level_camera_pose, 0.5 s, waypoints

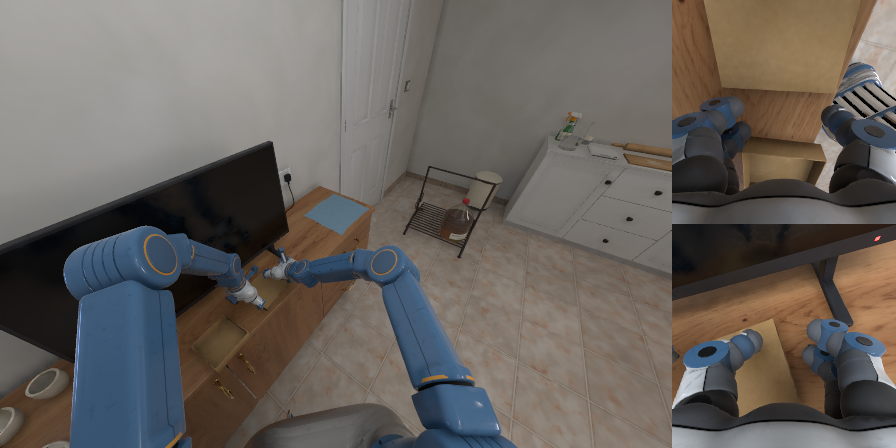R -238 711 563, -67 53 52, 70 22 68, 40, tips 0 -32 116, 15 30 117, -15 30 117. L -309 718 423, 3 100 9, 93 1 -36, 72, tips 0 48 116, 15 -47 117, -15 -46 117. Camera 777, 0 65 76, 100 0 0
R441678391433553552570522568040t500500500i500500500m500500500 L423679356503600509593501464072t500500500i500500500m500500500

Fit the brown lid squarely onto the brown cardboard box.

R438678389433553552570522567041i500501500m500501500 L420681353502600509595501467072m501500500
